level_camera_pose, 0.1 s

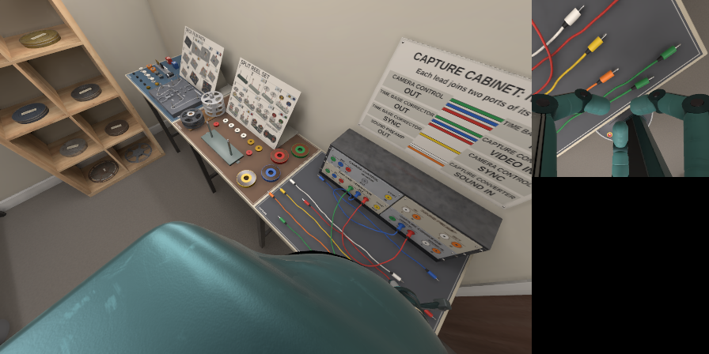R 341 658 -18, 21 98 -1, -38 7 -92, 26, tips 0 -22 136, 18 11 136, -19 11 137. Base. Camera 1614, 0 84 55, 100 0 0
R585665246521598499462507408026t500500500i500500500m500500500 B500500500

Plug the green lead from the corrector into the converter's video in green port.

R584670238505600499445502417026t500499500
